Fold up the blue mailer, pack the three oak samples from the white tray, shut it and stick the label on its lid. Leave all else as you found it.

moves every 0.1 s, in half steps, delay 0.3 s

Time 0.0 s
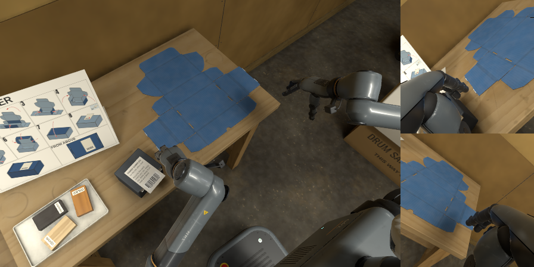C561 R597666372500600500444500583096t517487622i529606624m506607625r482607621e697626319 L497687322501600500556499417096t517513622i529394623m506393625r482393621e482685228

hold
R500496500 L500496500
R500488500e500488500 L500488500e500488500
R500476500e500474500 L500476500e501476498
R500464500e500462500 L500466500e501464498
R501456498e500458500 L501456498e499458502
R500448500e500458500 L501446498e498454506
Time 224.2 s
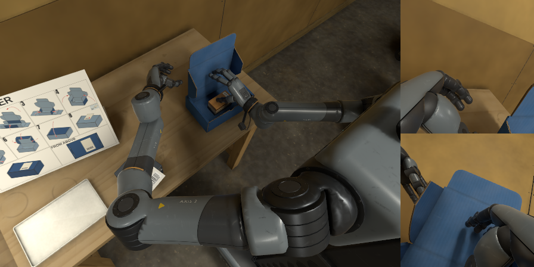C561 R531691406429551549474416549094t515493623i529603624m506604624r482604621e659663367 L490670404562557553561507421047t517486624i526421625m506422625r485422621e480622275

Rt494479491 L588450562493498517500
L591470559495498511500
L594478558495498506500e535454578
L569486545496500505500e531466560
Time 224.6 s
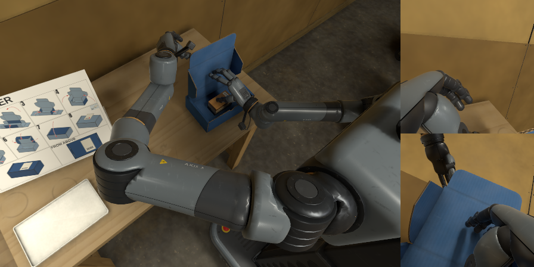C561 R531691406429551549474416549094t516493623i529603624m506604624r482604621e659663367 L500652419549571551558516421047t517485623i526421625m506422625r485422621e478598291

Rt494479490 L532496524e518480530
Le504494505
Rt493478490 L496502502
L496502502
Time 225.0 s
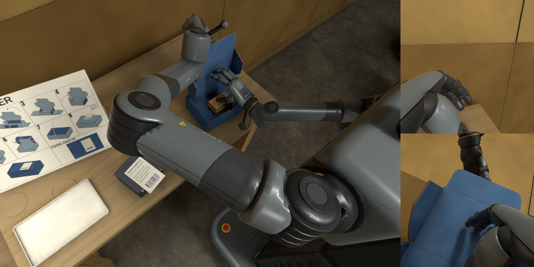C561 R531691406429551549474417549094t517493623i529603624m506604624r482604621e659663367 L519647430544575549558517420047t517485623i526421625m506422625r485422621e485588306

L473506490501500498500
Rt494477489 L434516469502500497500
L404526452503500492500
L398534446503502490500
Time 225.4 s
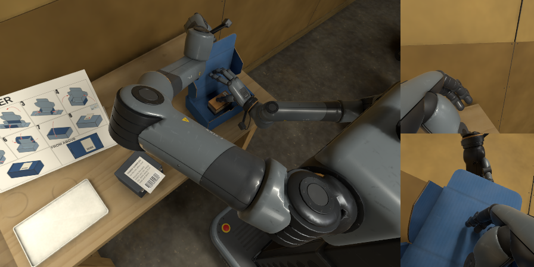C561 R531690406429550550474416548095t516493624i529603624m506604624r482604621e659663367 L519647430544575549558517420047t517485623i526421625m506422625r485422621e485587307

L409548448503502485500
L424564452507504480500m500499500
L440578449506502475500t500502500i500499500m500498500r500498500
Rt494478490 L454584444504500474500
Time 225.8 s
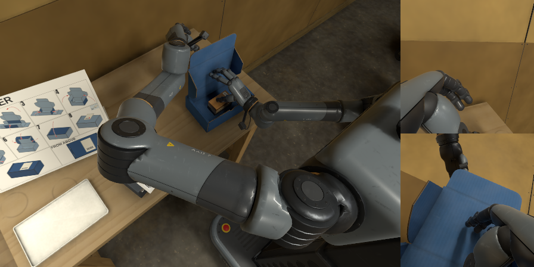C561 R531690406429550550474416548095t517492623i529603624m506604624r482604621e659663367 L502651420548572550559516421047t517485623i526421625m506422625r485422621e479595293

Rt494479490 L480586439506498472500t500501500
L508588434507494470500
L532582446507494470500
Rt495479490 L546574464508498471500
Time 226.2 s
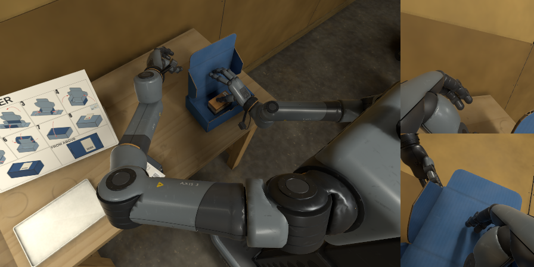C561 R531690406429550550474416548095t517492623i529603624m506604624r482604621e659663367 L490665408559562552560510420049t517486623i526421625m506420625r484420621e479616279

L554558487509504477500
Rt495479491 L557542510508508486500
L554524522506508492500
Rt495480491 L543510526t500499500i500501500m500501500
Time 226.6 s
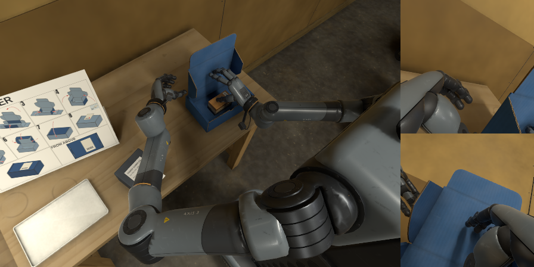C561 R531690406429550550474416548095t517493624i529603624m506604624r482604621e659663367 L495682396569545557563501422049t517486623i526421625m506420625r484420621e487637266

L530504527t500498500r500504500
Rt495479491 L524500525t501491499i500505499m500503499r501507500
L516502522t501481497i499510498m500506498
L513502519t502476495i499513498m500508498r500504500
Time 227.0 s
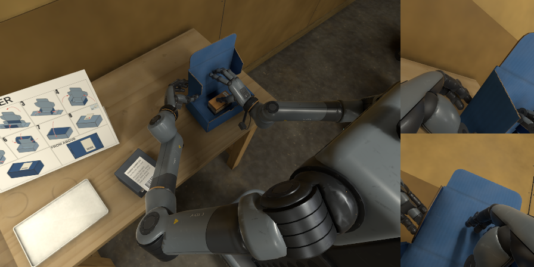C561 R531691406429551550474416548094t517493624i529603624m506604624r482604621e659663367 L506687398575537555559500420049t517486623i526421625m506420625r484420621e493645268

Rt495478490 L509502519t501487497i499507499m500504499
L509502519t501491499i499510499m500506500r500505500
L507502518t501494499i499510498m500506500r501506500
L507502515t501493499i499510498m500506500r501506500
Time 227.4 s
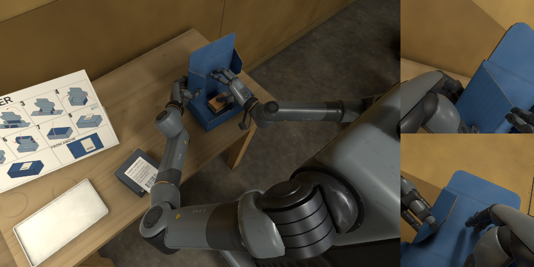C561 R531691406429551550474416548094t517493624i529603624m506604624r482604621e659663367 L511687402575537555559500420026t517470621i526429624m506427623r485427621e494646272

L505502514t501491498i499509498m500506500r501506500
L505502514t501491497i499509498m500505499r500505500
L505502514t501491497i499510498m500505499r500504500
Rt495479491 L507502515t501490496i499510497m500505499r500504500
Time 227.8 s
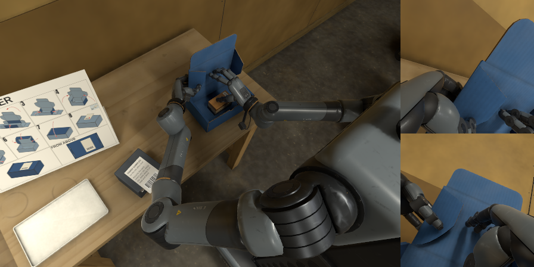C561 R531690406429550550474416548095t517492624i529603624m506604624r482604621e659663367 L512687405574537555560500420011t517462620i525437623m506434623r486433621e495647274

L507502518t501488496i499511497
Rt496480491 L507502518t502486495i499512496m500505499r500503500
L505504514t502484494m500505498r500504498
Rt498479491 Lt503483493i499513495m500506498r500505498
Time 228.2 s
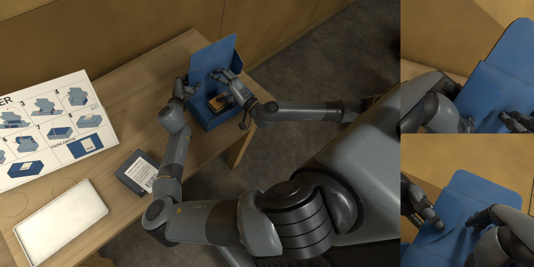C561 R531690406429551550474416548095t516492623i529603624m506604624r482604621e659663367 L512687406574537556560500420004t517460620i525440623m506439623r486438621e495647276

L504504508t503481493i499514495m500506498
Lt503481492i499515495m500507498r500503499
Rt499479491 Lt503480491i499516494r500503499
hold
